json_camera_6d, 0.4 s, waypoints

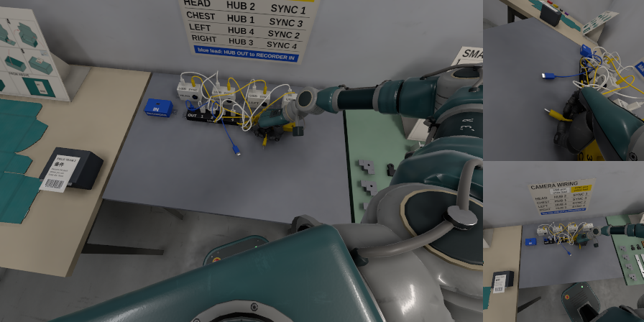R 89 -83 772, -5 53 85, -96 -26 11, 10, tips 17 29 107, 18 64 108, 6 43 74, -10 40 66, -21 39 60. Base. Head -18 65. Camera 674, 0 -41 -91
{"arm": {"position": [0.089, -0.083, 0.772], "rotation": [-0.282, 0.808, -0.517, -0.958, -0.263, 0.111], "gripper": 0.010, "thumb": [0.017, 0.029, 0.107], "index": [0.018, 0.064, 0.108], "middle": [0.006, 0.043, 0.074], "ring": [-0.010, 0.040, 0.066], "little": [-0.021, 0.039, 0.060]}, "base": [0.000, 0.000, 0.000], "head": [-0.316, 1.142]}

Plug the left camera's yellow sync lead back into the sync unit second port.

{"arm": {"position": [0.090, -0.080, 0.773], "rotation": [-0.283, 0.817, -0.502, -0.958, -0.261, 0.114], "gripper": 0.009, "thumb": [0.017, 0.030, 0.106], "index": [0.017, 0.063, 0.108], "middle": [0.006, 0.043, 0.074], "ring": [-0.010, 0.040, 0.066], "little": [-0.021, 0.039, 0.059]}, "base": [0.000, 0.000, 0.000], "head": [-0.316, 1.142]}
